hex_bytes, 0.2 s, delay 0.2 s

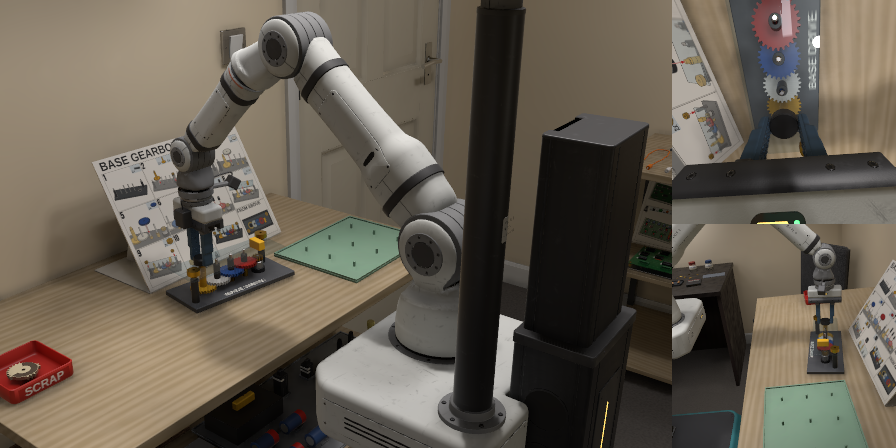R -280 659 1456, 1 100 0, 69 -1 -72, 33. Base. Camera 1511, 0 37 93, 100 0 0

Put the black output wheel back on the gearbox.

8008008007FA805808904800800800
